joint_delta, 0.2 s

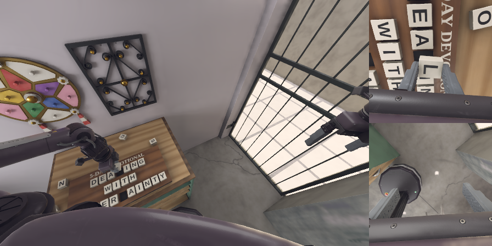R joints -5 132 3 110 -69 37 120, 402 -418 380, 0 0 -100, 0 -100 0, 110. L joints 52 89 -84 115 -61 -13 51, 313 405 86, 0 1 -100, 88 47 1, 39. Torso joints 798. Base. Camera 129 12 725, 64 10 -76, 16 -99 0

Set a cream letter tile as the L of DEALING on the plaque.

R499500500500500500500500 L484503490511522490569490 B500500500
